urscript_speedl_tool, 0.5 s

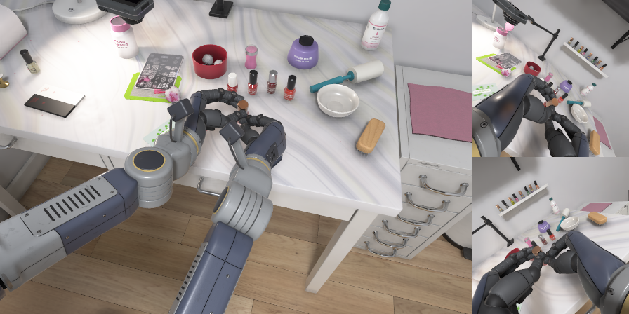R 23 484 439, -41 41 81, 88 -5 47, 0, tips 11 50 121, 21 42 120, 7 59 127, -10 40 66, -21 39 59. L 11 452 448, 85 32 42, 43 2 -90, 11, tips 9 -37 122, 23 -61 125, 7 -64 125, -10 -43 55, -22 -42 50. Camera 585, 1 81 59, 100 -1 0

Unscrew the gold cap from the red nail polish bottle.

speedl(in_tool([0.001, 0.000, -0.005, 0.00, 0.01, 0.00]), a=5) # right
rq_move(255) # right
set_thumb([0.006, 0.064, -0.034]) # right
set_index([-0.003, -0.029, -0.013]) # right
set_middle([-0.004, -0.030, -0.018]) # right
set_ring([0.000, 0.000, -0.006]) # right
set_little([0.001, 0.000, -0.006]) # right
speedl(in_tool([0.000, -0.008, -0.001, 0.02, 0.00, 0.00]), a=5) # left
rq_move(255) # left
set_thumb([0.001, -0.004, -0.006]) # left
set_index([0.000, 0.003, -0.002]) # left
set_middle([0.000, 0.000, -0.001]) # left
set_ring([0.000, 0.000, 0.000]) # left
set_little([0.000, 0.000, 0.000]) # left
